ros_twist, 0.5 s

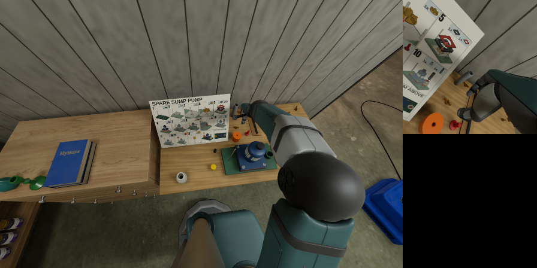R 227 639 1010, 5 -5 -100, 19 98 -4, 21, tips 15 20 125, 15 69 126, 7 43 74. Base. Head 83 62. Camera -52 237 1635, 6 47 -88, 99 -12 0

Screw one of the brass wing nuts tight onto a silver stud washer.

twist: {linear: {x: 0.010, y: 0.046, z: -0.139}, angular: {x: -0.04, y: 0.09, z: -0.13}}
gripper: {position: 0.006}
thumb: {thumb_x: 0.002, thumb_y: 0.013, thumb_z: -0.003}
index: {index_x: 0.002, index_y: -0.019, index_z: -0.004}
middle: {middle_x: 0.000, middle_y: 0.000, middle_z: -0.008}
cmd_vel: {linear: {x: 0.000, y: 0.000}, angular: {z: 0.000}}
head: {pan: 0.00, tilt: 0.00}
